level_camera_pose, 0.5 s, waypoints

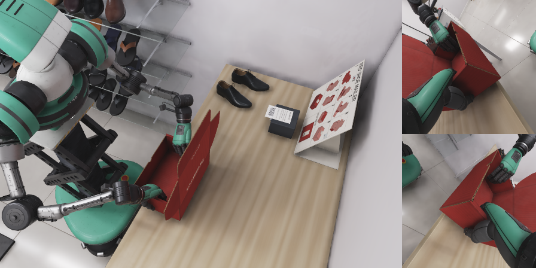R -169 1127 512, 21 94 -26, 43 15 89, 4, tips 14 41 123, 21 61 124, 3 61 125, -13 60 122, -27 59 109. L -56 1125 763, 29 95 -11, 36 0 93, 4, tips 14 -40 123, 21 -58 124, 4 -59 126, -12 -61 121, -27 -61 109. Base. Camera 1952, 1 80 60, 100 -1 0
R458782378521594474543515589004t500500500i500500500m500500500r500500500l500500500 L486781441529595489536500593004t500500500i500500500m500500500r500500500l500500500 B500500500

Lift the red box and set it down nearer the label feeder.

R458782378521594473544516589000t504525487i500491497m500491497r500497499l500499499 L486782440528595489535500594000t504476488i499510496m500509496r500501500l500501500 B558500499
